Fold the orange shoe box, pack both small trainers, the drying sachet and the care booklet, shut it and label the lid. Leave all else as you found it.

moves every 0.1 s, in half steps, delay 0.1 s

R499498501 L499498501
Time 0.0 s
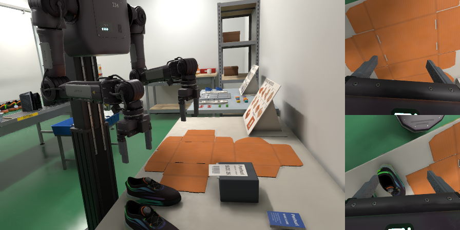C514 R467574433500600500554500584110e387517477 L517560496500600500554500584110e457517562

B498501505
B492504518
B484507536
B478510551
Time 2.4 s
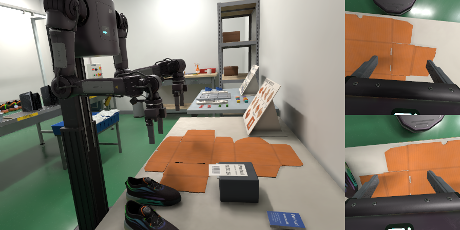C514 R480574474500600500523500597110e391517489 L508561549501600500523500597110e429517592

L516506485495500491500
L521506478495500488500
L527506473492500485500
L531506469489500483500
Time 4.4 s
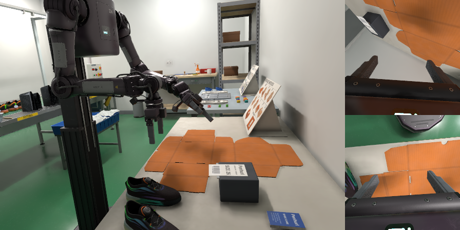C514 R481574474500600500523500597110e391517489 L536563502548546425552554566110e452512609

L469494487463524501500e535484517
L461496495466526507500e536482516
L450500502467530514500e538480512
L446504512469532520500e541478509
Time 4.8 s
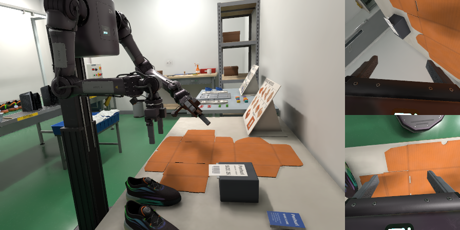C514 R480574474500600500523500597110e391517489 L528562501529525408559571538110e459508613

L441508521475534526500e542476505
L439510534477536531500e542472502
L442512550483536537500e545470499
L452510563491534541500e544470498
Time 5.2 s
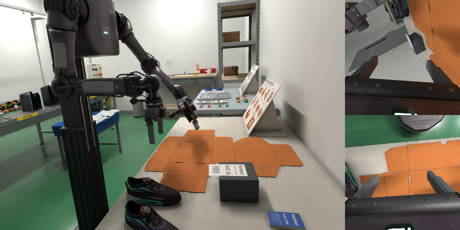C514 R481574474500600500523500597110e391517489 L516565506503513401549586513110e466504614

L462504575495532542500e541468498
L473498584497530544500e540468496
L487492590501526543500
L500486595505522541500
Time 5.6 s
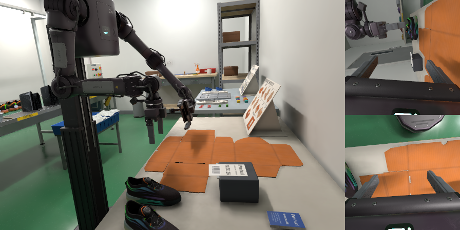C514 R481574474500600500523500597110e391517489 L510565526475505403516599502110e476496616

L508478595508518541500
L515472594511514542500
L521470594512512540500e525470501
L523468590514508539500
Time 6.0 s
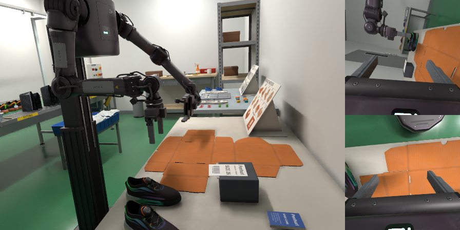C514 R481574474500600500523500597110e391517489 L514560548464503407484598509110e482489617

L523468582515506538500
L523470573517504533500
L520472563516502529500
L517476555514500525500
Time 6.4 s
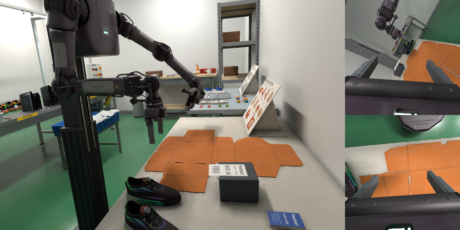C514 R481574474500600500523500597110e391517489 L519555563461504408462590520110e485485618

L515478546513500520500
L511480536509500516500
L506484524508500512500
L504490513504500507500
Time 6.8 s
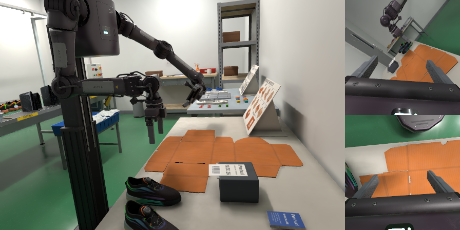C514 R481574474500600500523500597110e391517489 L522551574460506408448581528110e487481620

L500494506503500503500
hold
hold
hold
